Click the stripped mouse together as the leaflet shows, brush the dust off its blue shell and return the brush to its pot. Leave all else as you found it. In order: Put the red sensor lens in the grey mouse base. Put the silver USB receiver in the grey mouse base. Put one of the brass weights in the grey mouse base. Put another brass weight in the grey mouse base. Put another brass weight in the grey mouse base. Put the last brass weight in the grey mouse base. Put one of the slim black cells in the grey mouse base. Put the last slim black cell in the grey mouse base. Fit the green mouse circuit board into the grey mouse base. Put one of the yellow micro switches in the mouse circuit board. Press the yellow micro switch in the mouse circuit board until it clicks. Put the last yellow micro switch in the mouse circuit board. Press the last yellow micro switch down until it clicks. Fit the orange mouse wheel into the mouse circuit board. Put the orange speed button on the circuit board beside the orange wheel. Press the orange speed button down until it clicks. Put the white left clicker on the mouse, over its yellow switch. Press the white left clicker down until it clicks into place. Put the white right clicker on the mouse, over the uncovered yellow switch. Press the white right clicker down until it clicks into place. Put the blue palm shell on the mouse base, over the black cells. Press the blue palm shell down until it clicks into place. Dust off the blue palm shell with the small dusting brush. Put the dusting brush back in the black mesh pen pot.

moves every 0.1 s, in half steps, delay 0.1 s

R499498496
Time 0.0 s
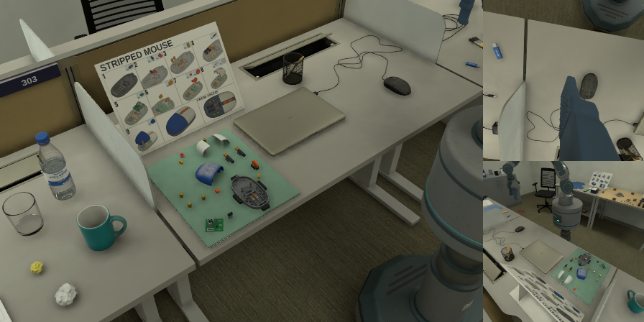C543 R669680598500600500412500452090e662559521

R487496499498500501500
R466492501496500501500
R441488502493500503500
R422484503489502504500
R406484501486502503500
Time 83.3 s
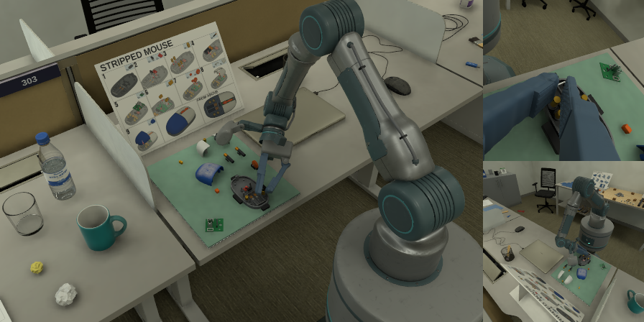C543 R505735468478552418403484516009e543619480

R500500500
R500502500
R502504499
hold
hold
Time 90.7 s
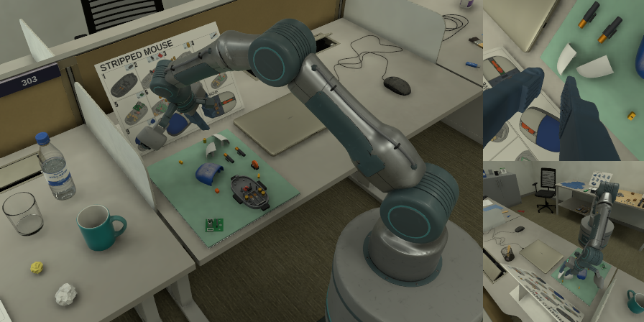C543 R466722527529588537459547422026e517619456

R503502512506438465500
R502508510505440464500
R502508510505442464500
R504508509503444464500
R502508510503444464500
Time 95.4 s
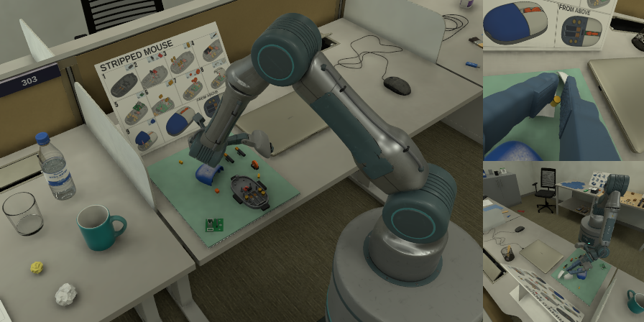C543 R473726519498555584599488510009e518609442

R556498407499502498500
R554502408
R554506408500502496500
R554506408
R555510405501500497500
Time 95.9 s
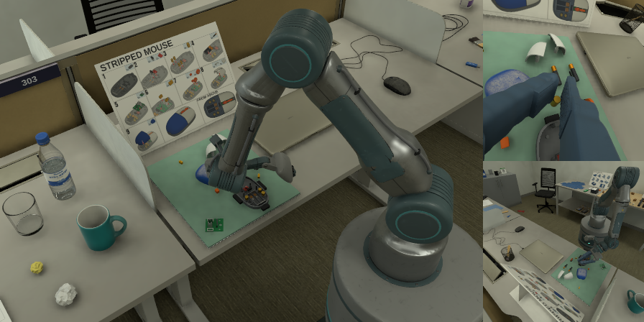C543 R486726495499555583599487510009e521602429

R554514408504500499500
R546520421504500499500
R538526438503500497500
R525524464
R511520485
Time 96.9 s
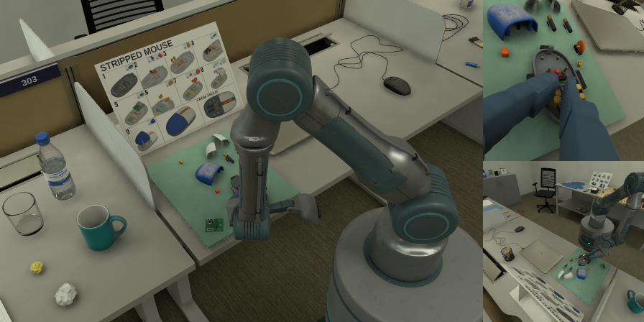C543 R499735471500552585598484510009e513607414

hold
R502500499501500502500
R502502499
R504504499501500502500
R504504499
R502504499
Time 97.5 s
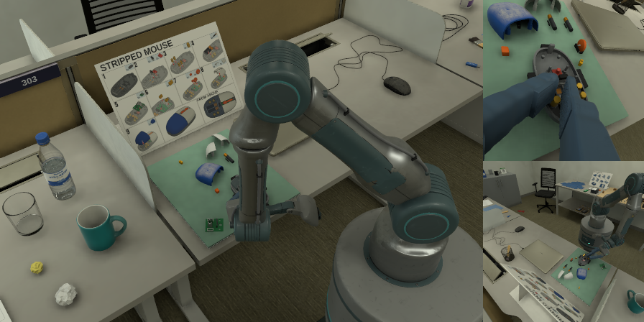C543 R499736471500552585598485510009e512608414

hold
R503498501
hold
R502496499500500500505
hold
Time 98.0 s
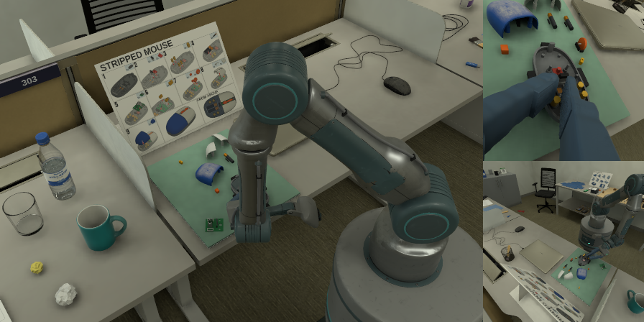C543 R499737471500552585598485510009e511609414

R502498499
hold
hold
R504494500
R504488500501502502500
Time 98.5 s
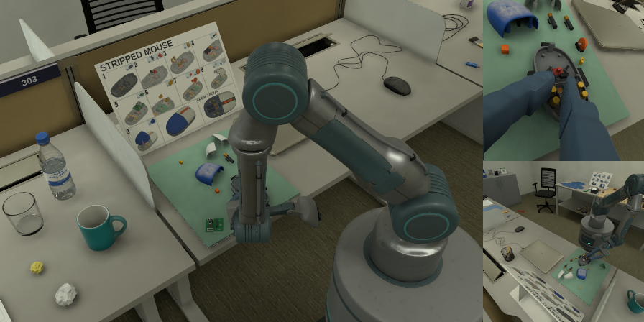C543 R499737471500552585598485510014e511609414

R503476503501508504500
R503466507500518506540
R504468516500534511540
R503478523501548514540
R503486529503560518540
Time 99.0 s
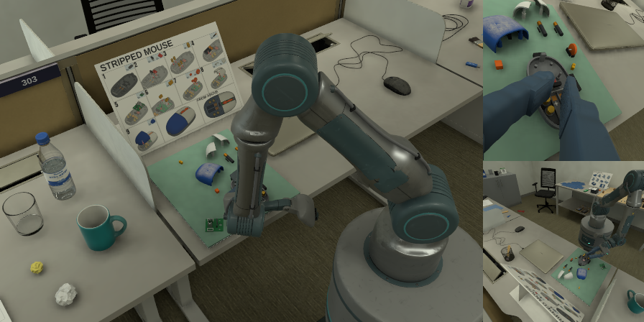C543 R500731473509552585599490496016e515605415

R504488531504566522523
R506490530504568522500
R504492526506568519500
R502494527506568519500
R502496527506570519500
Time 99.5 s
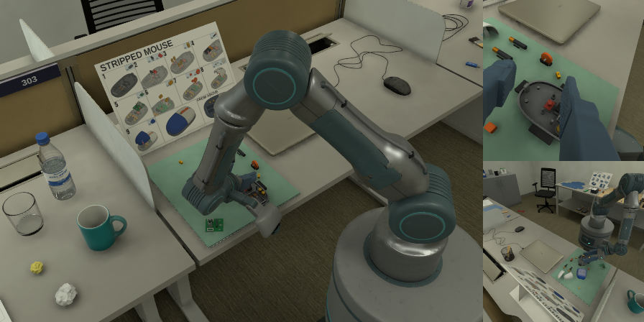C543 R500729480546554570580507441058e512609425

R502498527506570519500
R501500525507566519500
R501500523507564517500
R499498524507566517500
R499500524507568517500
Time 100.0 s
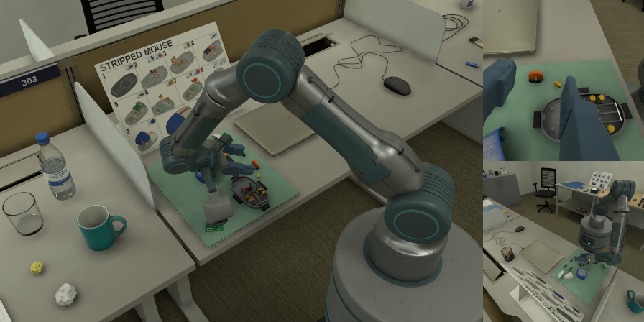C543 R500729487571561535528521406058e510616440

R497500525506570515500
R497502525504568516500
R494502524504568516500
R494502524503568514500
R493504524503570514500
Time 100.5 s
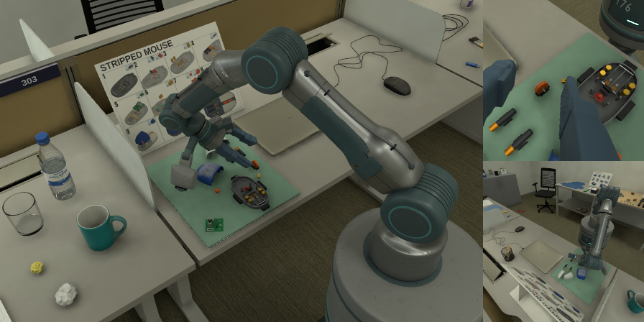C543 R498730493570571492464525410058e514623457

R491504527501572514500
R491504525501572514500
R491504525499568513500
R489504526499566513500
R488504529497566514500
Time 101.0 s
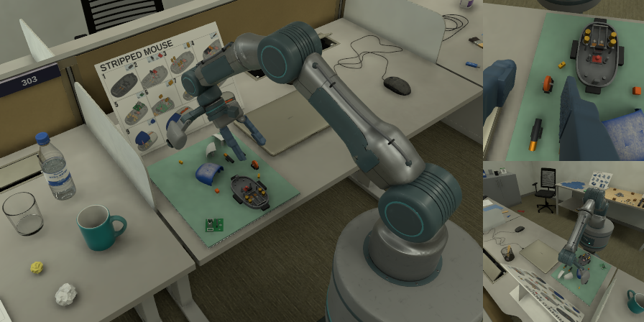C543 R495731500543578455415519451058e523628472

R488504529497568514500
R486504529495570515500
R486504529495570515500
R487506531494568517500
R485504532494568517500
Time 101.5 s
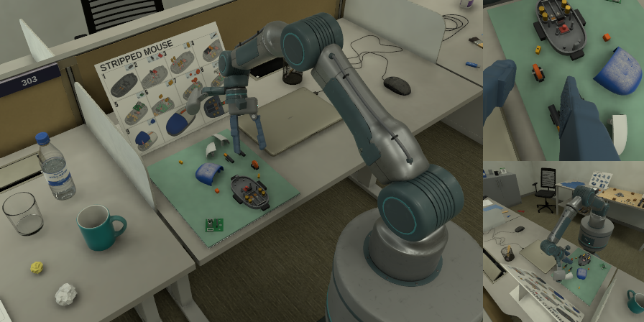C543 R491733508499578438401507511058e536628483

R484504536492570518500
R484504536491570521500
R485504534491562521500
R488502529492552518500
R491502521494538513500
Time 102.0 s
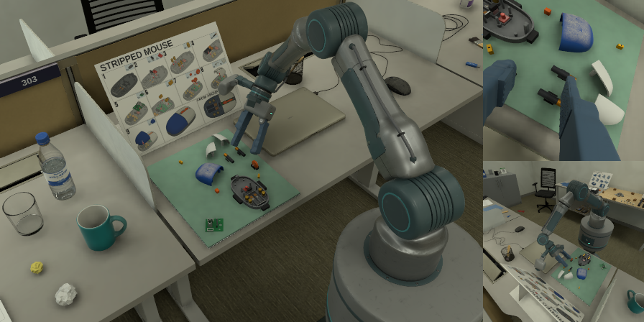C543 R487734518450569449426496567058e549624488

R496500512497526510500
R498498505
R498498501501504502500
hold
R500498496
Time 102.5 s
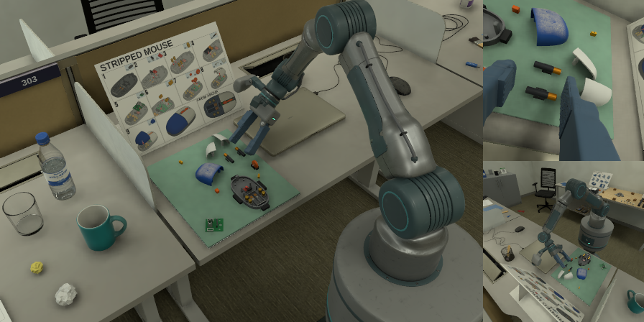C543 R486735522435564459442493581058e552623488

R501498497500498500496
R501506497500500500500
R499514498
R499514496
R499510498
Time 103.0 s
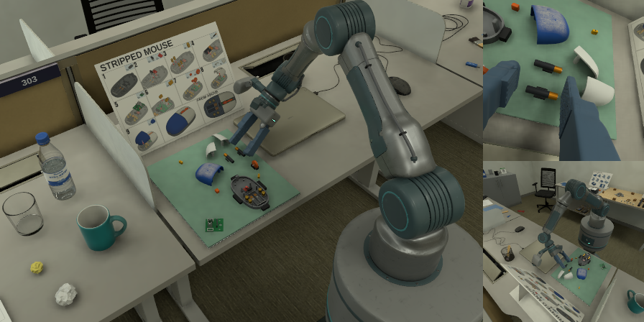C543 R486737522435564459442493581054e552624489

R501504497
R502500495
R502498495
hold
hold
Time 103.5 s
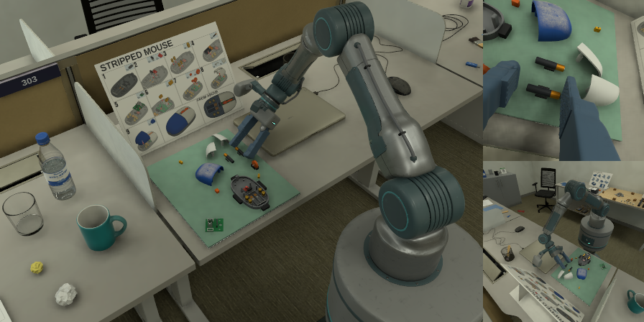C543 R486738521435564459442493581054e552625489

R501498497500500500487
hold
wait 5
R499498498
R497498497
hold
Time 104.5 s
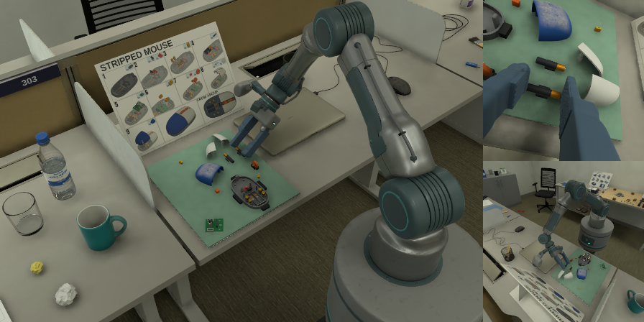C543 R486738521435564459442493581043e552625489

hold
hold
R499492498
R500486496
R502476488
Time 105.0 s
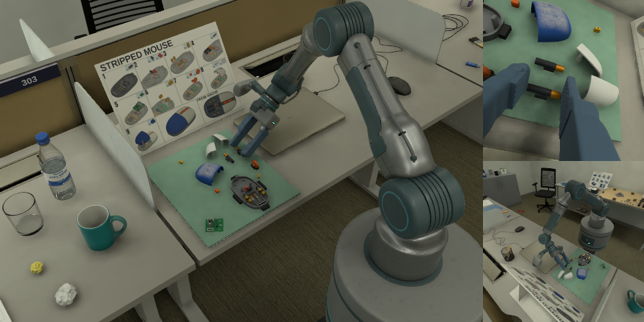C543 R485738521435564459442493581043e552625489

R506466476
R510460455498500501500
R516462431496500500500
R521472412
R524480402497498499500
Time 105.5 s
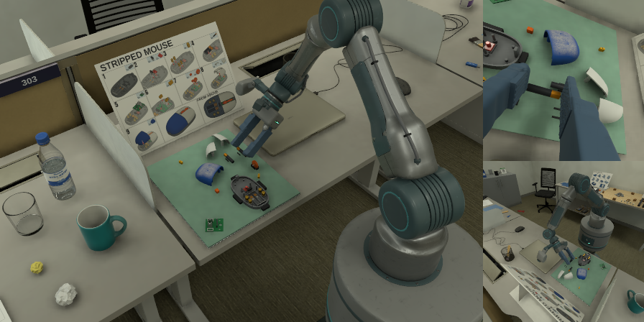C543 R488730510435563458442494582043e553616483

R524490398495498498500
R524496398494498496500
R526502397496498495500
R526504397496498495500
R523514407496498495500
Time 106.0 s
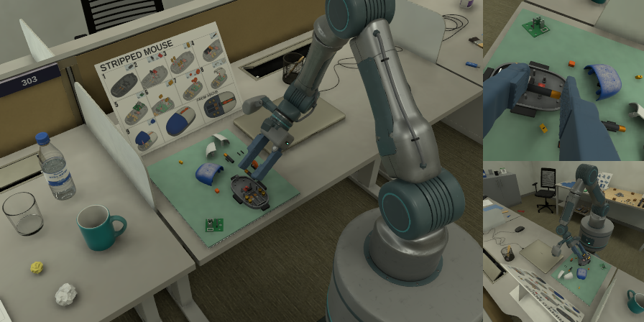C543 R494729481437564456442498581043e555603470

R519524424498498494500
R512528450
R507526474
R503516490
hold
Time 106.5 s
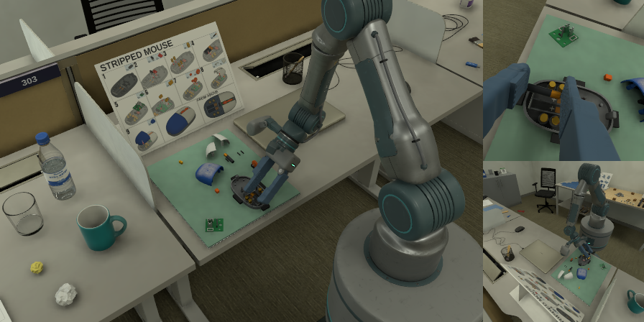C543 R497735470438565455441500581043e553603470

R502498499499500498500
hold
hold
R501500497
R502502499
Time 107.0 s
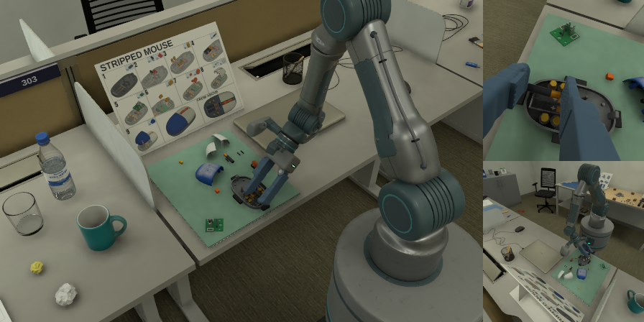C543 R497735470439565455441501581043e552604470

R502504499
R502504499501500502500
hold
R501498497500502500497
hold
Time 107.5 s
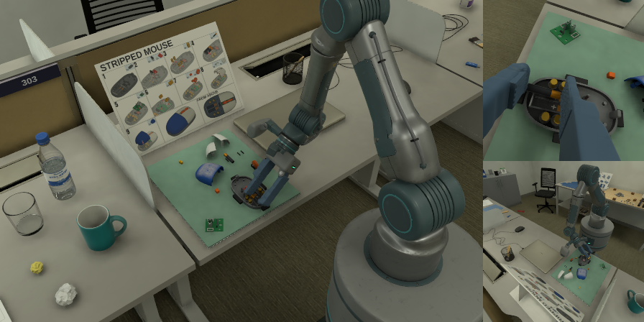C543 R497737470438565455442501581043e552605471

R501498497500500500500
hold
hold
R500498500500500500504
hold
hold
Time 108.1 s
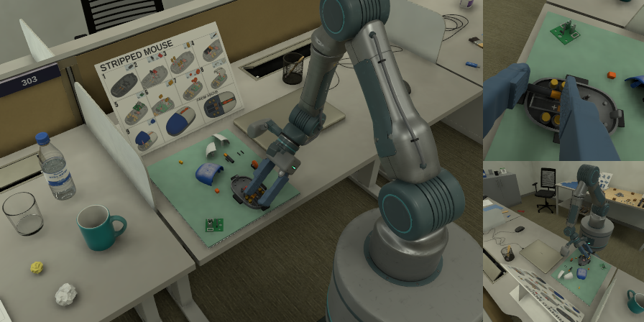C543 R497737470438565455442501581045e552605471

hold
hold
R500494500
R500486500
R500478500
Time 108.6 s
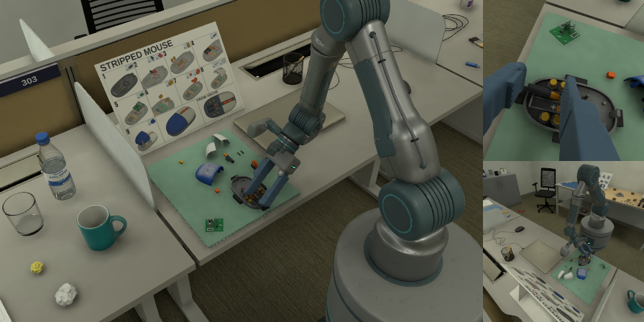C543 R497736470438565455442501581047e552605471

R498474501
R497474503
R488476524501500502511
R476478553503500503500
R462482582504500505500
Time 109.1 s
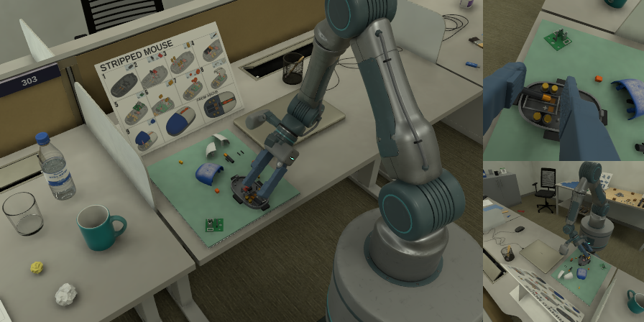C543 R495730474438564455442500581053e554601468

R454490596504500505500
R451502604504500505500
R450512606504500505500
R452520601504500505500
R457522588506502504500
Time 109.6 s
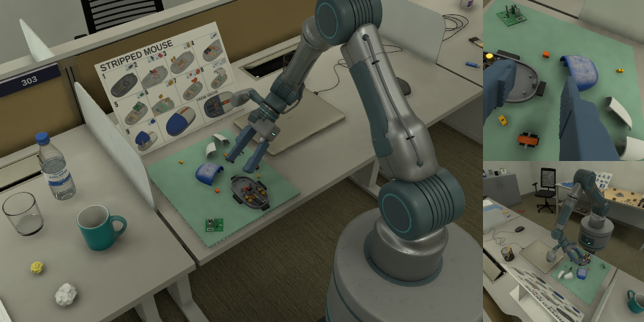C543 R483730500436564456441496581058e551610477

R465520570
R477514550
R486510529503502501500
hold
R498498501
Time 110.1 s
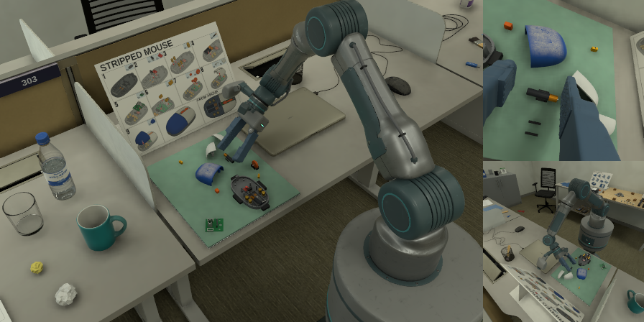C543 R477735515435564458441493581058e547622485

hold
hold
R499506498500500500496
R499512498
R499514498
R501510497
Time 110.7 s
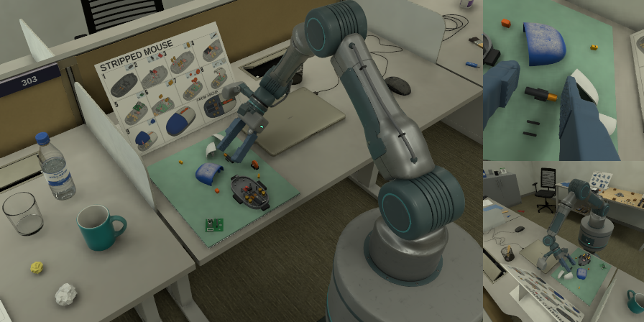C543 R477737515435564459442493581054e546623486

R503506497
R502502495
R502498495
hold
hold
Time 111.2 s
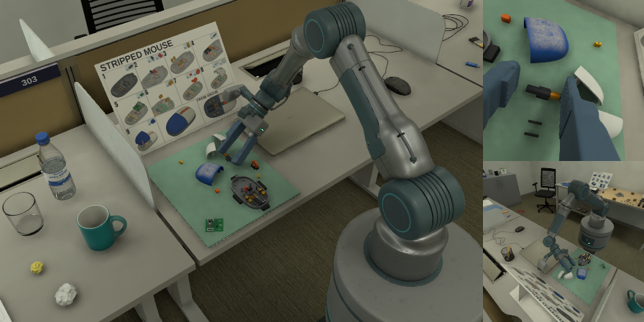C543 R477738514435564459442493581054e546624486

R500498500503500501487
hold
R501496497500500500500
hold
hold
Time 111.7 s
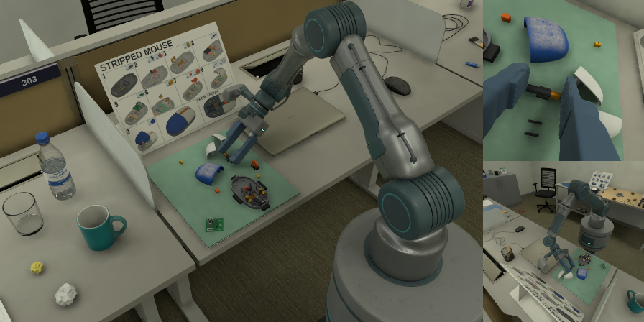C543 R477738514435564459442492581043e546624486

hold
R499494498500500500497
R501486497
R502474495
R507464486
R518462465
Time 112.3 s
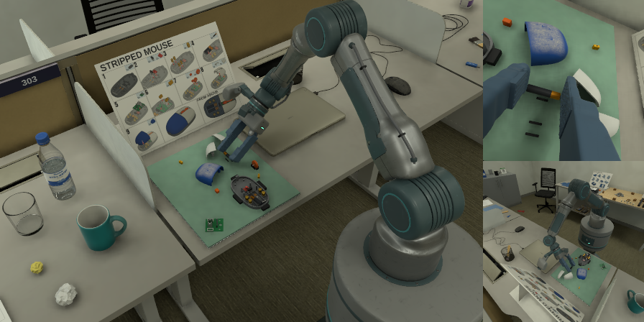C543 R477736514435564459442493581043e547622485

R533468442497500499500
R541474424495500498500
R546478415495498498500
R550484409495498498500
R552488408496498495500
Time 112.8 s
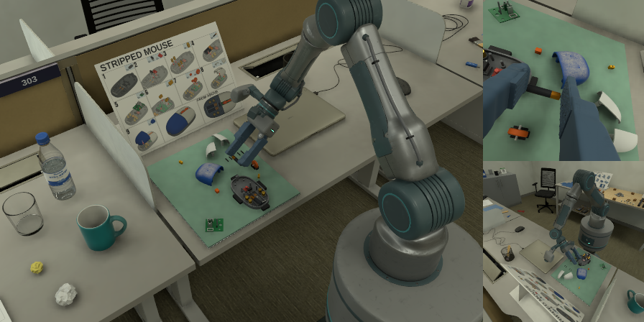C543 R485728499435563458442495581043e552610476

R550496409496498495500
R549502412496498495500
R543516423494498496500
R532528440
R518536465497498497500
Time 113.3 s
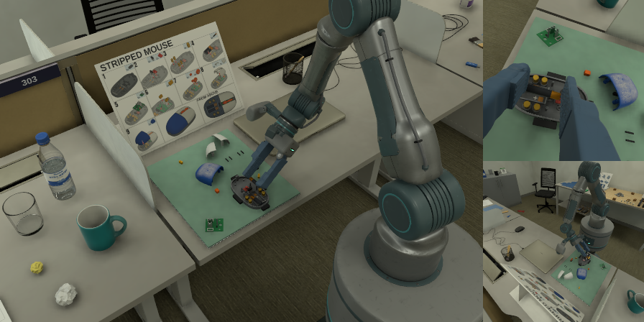C543 R497729476437564456442499581043e556601468

R507532486
R503518497
hold
R501498497
hold
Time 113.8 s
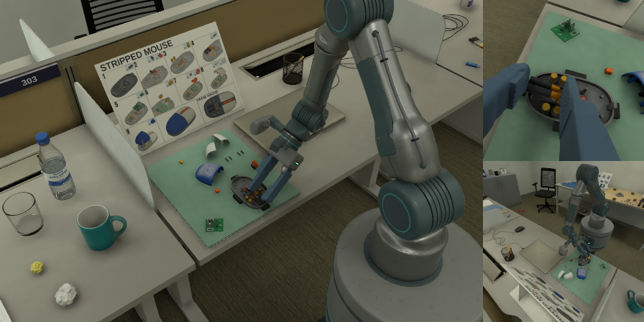C543 R500735472439564454441501581043e554604472

hold
R502500499
R502502499501502502500
R502502499
R501502497
hold
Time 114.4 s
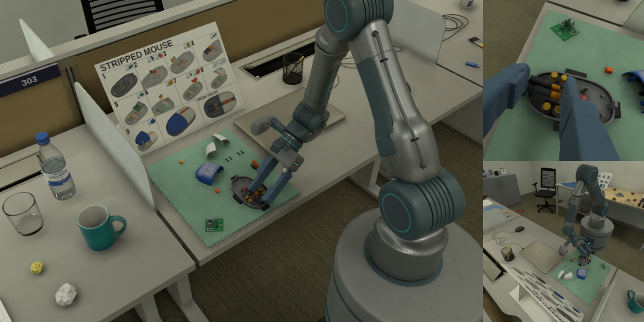C543 R500736472438564455442501581043e554605472

R499500498
hold
hold
R502498499500500500504
hold
hold
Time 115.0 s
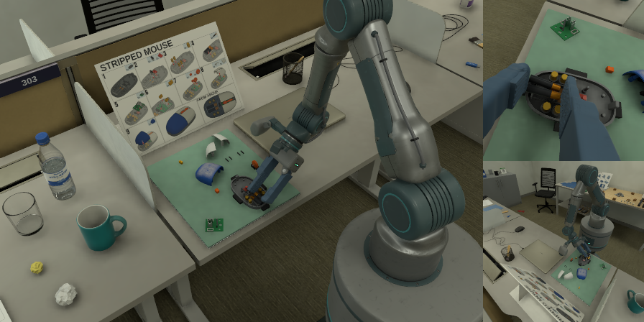C543 R500736472438564455442501581044e554605473

hold
hold
R499494498
R499490498
R501478497
R504470494502500499475
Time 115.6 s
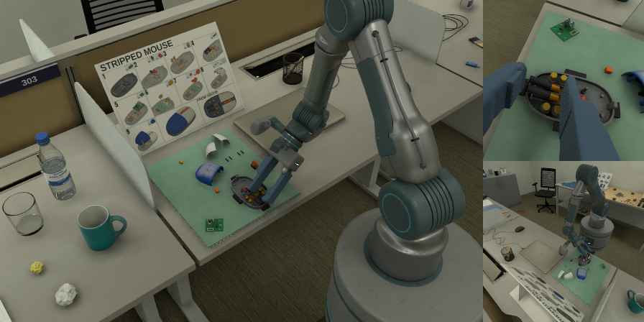C543 R499735472438564455442501581047e554605472

R516474474
R527484455504500499500
R534498445504498499500
R534506445504498499500
R527512459
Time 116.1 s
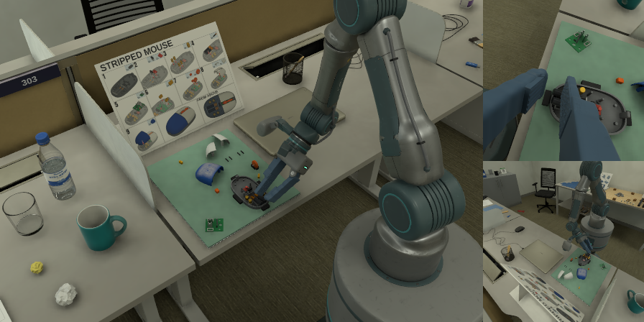C543 R505732463439566456441499581022e557598466

R518514474501498497500
R508518488
R500518496
R495510504500500500500
R493502509
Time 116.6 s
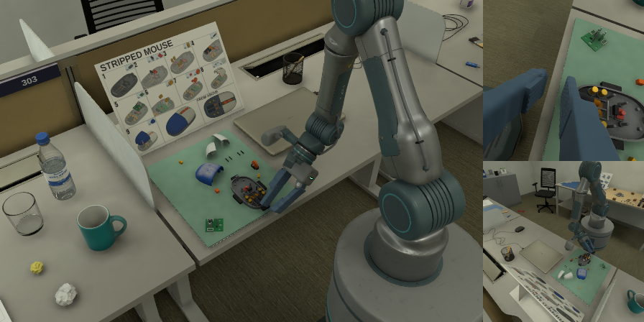C543 R508736459440567456441499581022e557600467

R492498512
R491498510
R489498511
R491498510
hold
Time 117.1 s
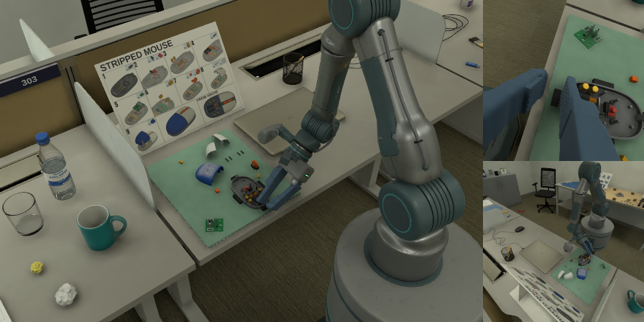C543 R505736462440567456441499581022e555601468

hold
hold
R501492497
R500486496
R497488493505490502500
R492492490510478503508
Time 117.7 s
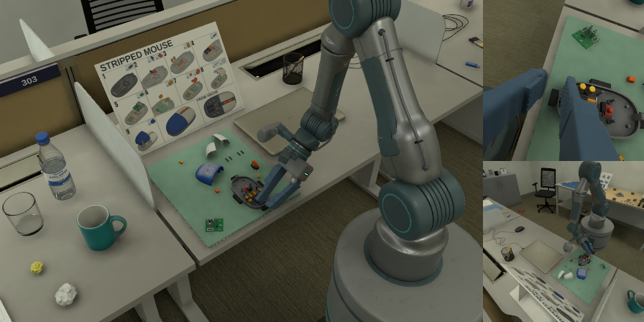C543 R505735462440567456441499581022e556600467

R485492489517466504500
R479490485522456506500
R475490480524448507500
R473490481525444509500
R471490481528442510500
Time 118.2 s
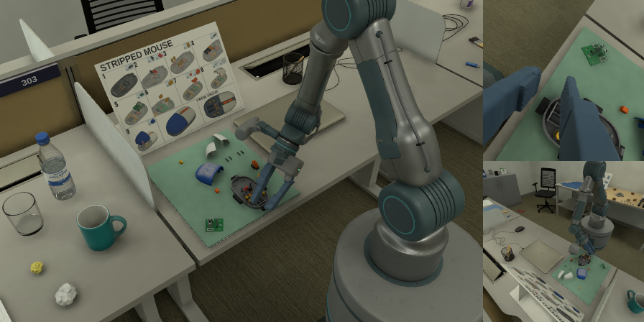C543 R500733459453572449418485556030e551598461

R471490481528440510500
R471492481526440511500
R472494483524440512500
R472494483522440513500
R472494483523440515500
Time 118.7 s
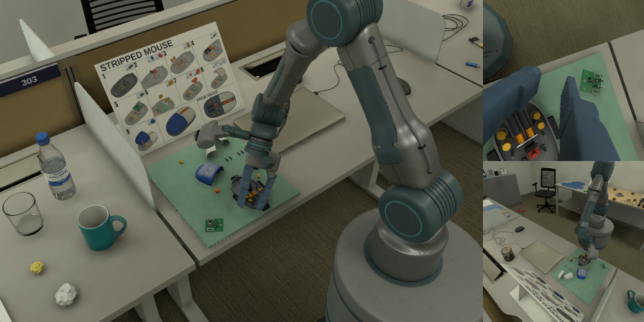C543 R492732454474582448405470500030e543597453

R472496483523440515500
R472498483523438515500
R470498484523438515500
R471500486522440513500
R471500486522440513500
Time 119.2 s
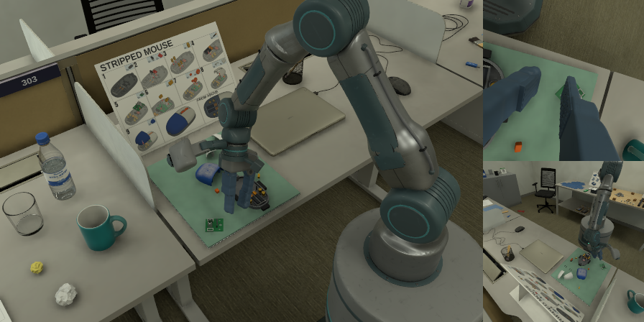C543 R484731450491590457426466443030e536596444

R471502486520440513500
R471502486520440513500
R471504486520442513500
R473504487518446512500
R478504487515452511500
